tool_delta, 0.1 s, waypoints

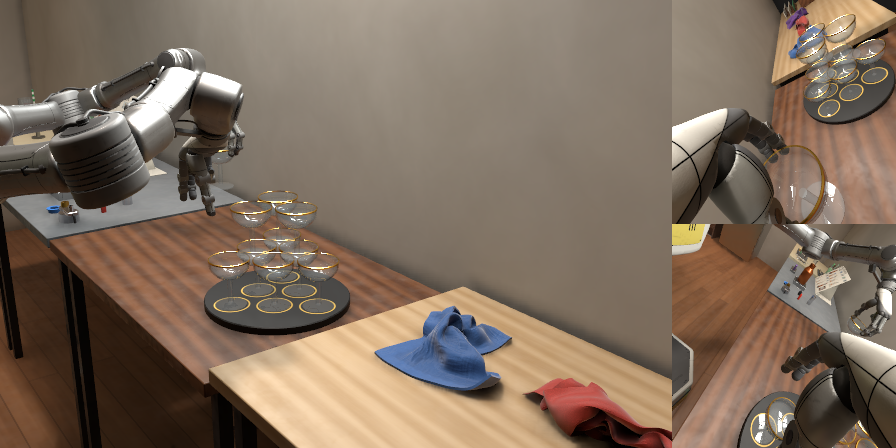R -261 412 1366, 1 100 0, -46 0 89, 100, tips 9 -7 134, 26 110 136, 7 110 135, -11 43 71. L -300 433 1908, 0 100 1, -84 0 54, 78, tips 11 -4 134, 26 -98 136, 7 -98 135, -11 -46 61. Base. Camera 696, 0 32 95, 100 0 0

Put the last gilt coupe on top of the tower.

R541474500500501500501t500500500i500500500m500500500r500500500 L539439468500500500486t500483500i499508500m500510499r500501501 B500500500
